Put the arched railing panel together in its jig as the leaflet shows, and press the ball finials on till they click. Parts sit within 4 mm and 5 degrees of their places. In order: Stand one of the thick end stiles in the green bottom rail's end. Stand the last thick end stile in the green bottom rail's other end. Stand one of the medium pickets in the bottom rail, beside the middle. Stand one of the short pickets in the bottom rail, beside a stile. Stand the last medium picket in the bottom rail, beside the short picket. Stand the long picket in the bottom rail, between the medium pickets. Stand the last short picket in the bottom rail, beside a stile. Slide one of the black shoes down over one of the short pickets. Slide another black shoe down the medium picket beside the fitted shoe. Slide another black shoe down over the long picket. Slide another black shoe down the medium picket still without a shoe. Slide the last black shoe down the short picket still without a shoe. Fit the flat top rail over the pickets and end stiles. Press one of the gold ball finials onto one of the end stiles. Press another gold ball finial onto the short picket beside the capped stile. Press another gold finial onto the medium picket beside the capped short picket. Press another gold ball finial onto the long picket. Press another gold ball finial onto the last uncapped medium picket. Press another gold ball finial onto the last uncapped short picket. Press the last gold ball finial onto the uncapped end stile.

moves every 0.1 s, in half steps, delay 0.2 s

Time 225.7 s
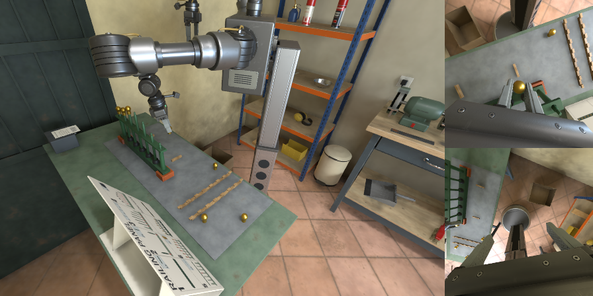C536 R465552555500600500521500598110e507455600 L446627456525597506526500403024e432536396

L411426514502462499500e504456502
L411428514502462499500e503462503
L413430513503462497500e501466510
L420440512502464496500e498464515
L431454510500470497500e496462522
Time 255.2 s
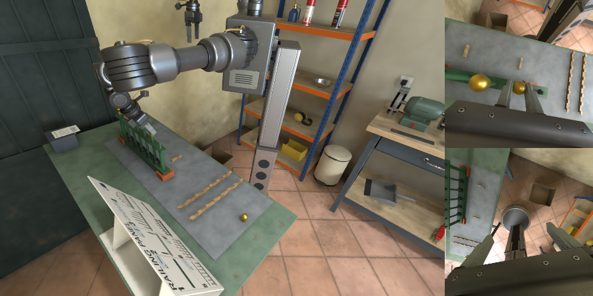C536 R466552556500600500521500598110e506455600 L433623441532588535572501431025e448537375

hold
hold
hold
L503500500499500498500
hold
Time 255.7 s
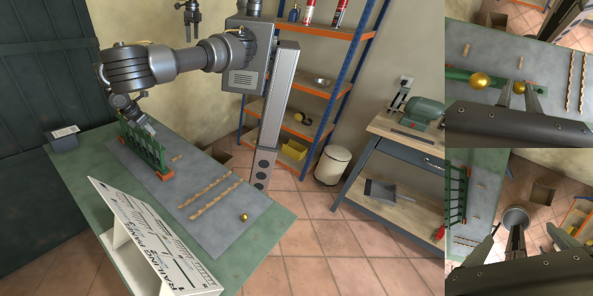C536 R465552555500600500521500598110e507455600 L433623441532588535572501431024e449537374

L502500499499500498514
hold
hold
hold
L499496498
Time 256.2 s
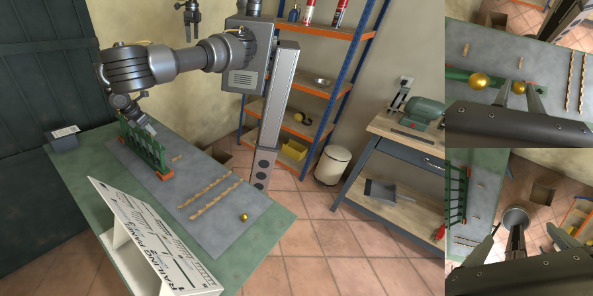C536 R465552555500600500521500598110e507455600 L433623440532588534572501431038e449537374

L495480494
L495460488500502500500
L516446470498510501500
L543444452496520501500
L574460435494530502500e546476462
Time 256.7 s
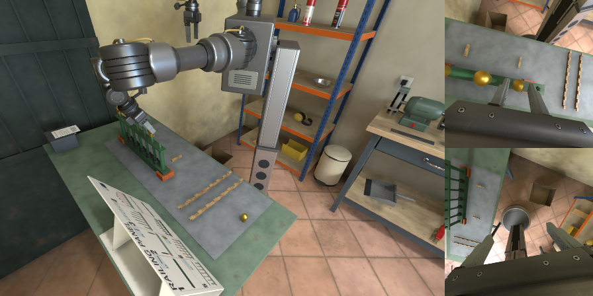C536 R465552555500600500521500598110e507455600 L432618439533588534571500430038e449536374

L595482430494536502500e552476460
L605508429494538500500e551488464
L605524429494540500500
L602542432495540497500
L598552436496540495503
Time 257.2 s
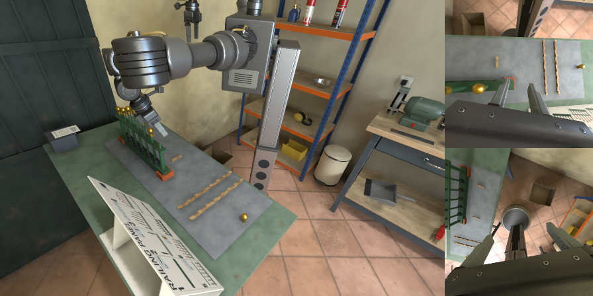C536 R465552555500600500521500598110e506455600 L452613423538590520551498414038e461530365

L595564438495538494500
L589568441496538495500
L587574442498536494500
L584576445499536493500
L583576443498536491500
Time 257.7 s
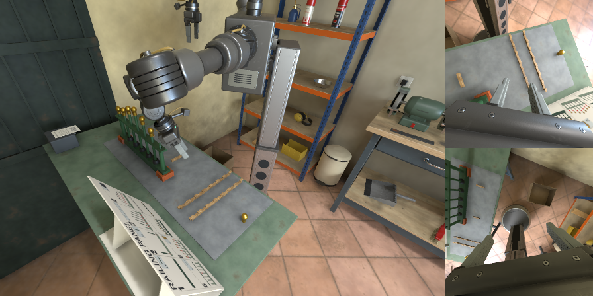C536 R465552555500600500521500598110e506455600 L473626409545589505523494403041e469537359

L585572442498536491500
L589566441499536490500
L595560438501536489500e519536494
L599548434499536487500e523536493
L602534432501536486500e530532492
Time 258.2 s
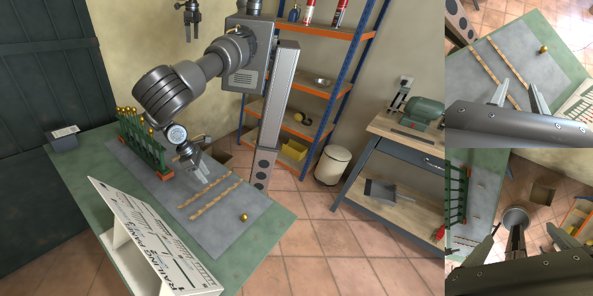C536 R465552555500600500521500598110e506455600 L494644395551586490492493401041e472545358

L604518433500536484500e538524485
L605508432501534483500e542516484
L595508438502530485500e535512488
L579514447502524487500e526514493
L550524466501514492500e513522499
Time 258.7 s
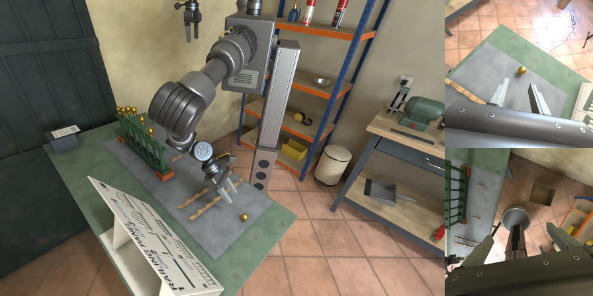C536 R465552555500600500521500598110e506455600 L522652377556578473459497409041e479553356

L527530485e504526505
L507524496e501518504
L502508499500500500500
hold
L500500503
